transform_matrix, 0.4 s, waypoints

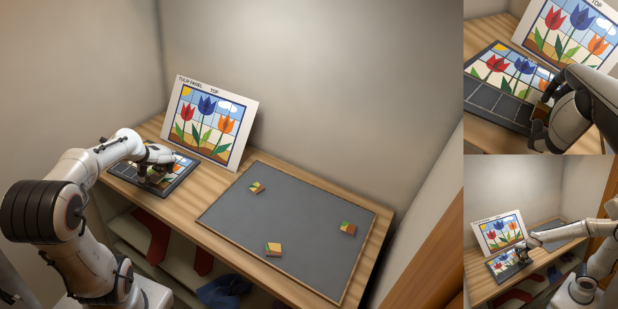R 486 144 48, 3 11 -99, 99 -16 1, 25, tips 22 33 156, 24 95 156, 9 64 89, -14 61 80, -31 59 72. Base. Camera -213 -435 858, 73 28 -62, 39 -92 4
matrix: 0.159 0.987 0.031 0.486 0.981 -0.161 0.107 0.144 0.110 0.014 -0.994 0.048; gripper: 0.025; thumb: 0.022 0.033 0.156; index: 0.024 0.095 0.156; middle: 0.009 0.064 0.089; ring: -0.014 0.061 0.080; little: -0.031 0.059 0.072
base: 0.000 0.000 0.000

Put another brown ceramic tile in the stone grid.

matrix: 0.107 0.994 0.020 0.481 0.986 -0.108 0.123 0.172 0.124 0.007 -0.992 0.037; gripper: 0.010; thumb: 0.022 0.041 0.153; index: 0.025 0.088 0.153; ring: -0.014 0.061 0.079
